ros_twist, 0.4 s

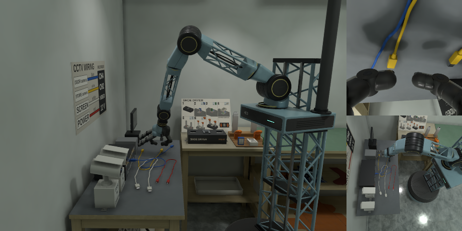R 554 -456 55, -2 -46 -89, 96 -25 11, 20, tips 0 -23 158, 30 125 157, 0 21 160, -30 124 157. Camera 1002 1164 611, -31 -93 -21, -95 32 1

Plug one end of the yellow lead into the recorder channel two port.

twist: {linear: {x: -0.009, y: -0.004, z: -0.014}, angular: {x: -0.02, y: -0.01, z: -0.05}}
gripper: {position: 0.020}
thumb: {thumb_x: 0.000, thumb_y: 0.000, thumb_z: 0.000}
index: {index_x: 0.000, index_y: 0.000, index_z: 0.000}
middle: {middle_x: 0.000, middle_y: 0.000, middle_z: 0.000}
ring: {ring_x: 0.000, ring_y: 0.000, ring_z: 0.000}
